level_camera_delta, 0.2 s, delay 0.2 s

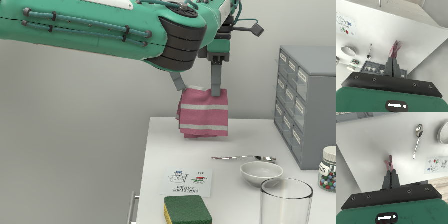R 118 317 1270, 0 99 -10, 1 -10 -99, 3. L 34 304 1272, 43 90 -7, -2 8 100, 2. Camera 440, 1 28 96, 100 -2 0

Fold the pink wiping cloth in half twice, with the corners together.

R500501503499500500497 L500502503499500500502
